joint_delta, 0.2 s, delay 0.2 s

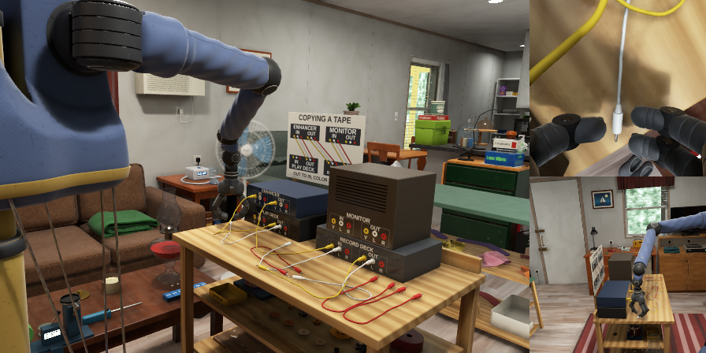R joints 88 -1 -124 68 -58 10 30, 834 120 829, 0 0 -100, -67 74 0, 22, tips 0 -23 159, 15 22 160, -15 22 161. Torso joints 834. Base. Camera -413 -1041 1319, 77 61 -18, 62 -78 3

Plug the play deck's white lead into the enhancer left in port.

R499500500500501499500499t500500500i500501500m500500500 B500500500
